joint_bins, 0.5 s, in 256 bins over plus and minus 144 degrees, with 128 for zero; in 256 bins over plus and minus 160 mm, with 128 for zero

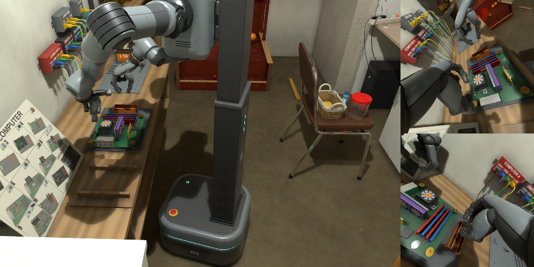R joints 6 17 -70 121 -20 -84 55, 352 74 155, 3 3 -100, 95 30 4, 22, tips 17 29 123, 25 67 125, 6 67 124, -13 40 67. L joints 7 108 -47 136 106 -17 -43, 356 294 155, 0 0 -100, -49 87 0, 16, tips 17 -24 108, 26 -69 109, 6 -44 75, -13 -40 66. Torso joints 764. Base. Camera -342 1202 872, 24 -77 -60, -96 -29 0

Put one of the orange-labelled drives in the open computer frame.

124 134 137 131 127 130 132 54 127 123 130 128 130 129 128 129 129 128 128 129 128 128 128 128 128 128 128 43 128 128 128 128 128 128 128 128 128 128 128 128 128 128 128 128
